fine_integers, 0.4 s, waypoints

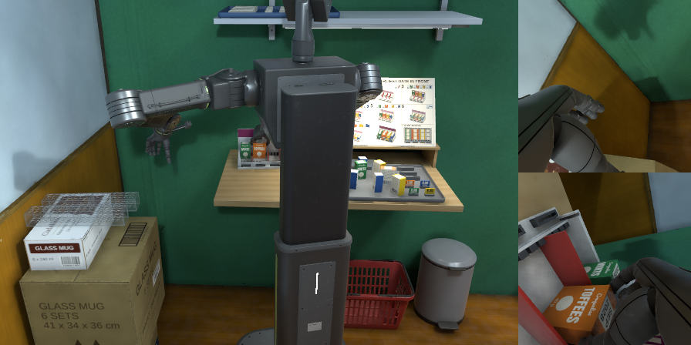R 673 1 79, 50 -4 -86, 17 98 6, 35, tips 13 8 105, 12 73 105, 5 37 53, -9 36 47, -18 35 43. L 342 430 181, 0 0 -100, -90 -43 0, 81, tips 13 10 103, 18 -89 104, 3 -90 105, -11 -90 102, -24 -88 86. Base. Camera -1270 405 802, 90 -19 -40, -20 -98 0
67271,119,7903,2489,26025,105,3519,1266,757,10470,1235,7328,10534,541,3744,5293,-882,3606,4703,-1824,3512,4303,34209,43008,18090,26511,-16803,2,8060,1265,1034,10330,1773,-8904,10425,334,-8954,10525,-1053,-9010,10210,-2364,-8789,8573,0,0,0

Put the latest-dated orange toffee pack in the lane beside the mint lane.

67277,97,7856,2546,25986,262,3878,1262,451,10468,1237,7592,10524,541,3746,5285,-852,3581,4708,-1788,3516,4316,34239,43019,18080,26527,-16815,-2,8060,1265,1034,10330,1773,-8904,10425,334,-8954,10525,-1053,-9010,10210,-2364,-8789,8573,-1,22,1
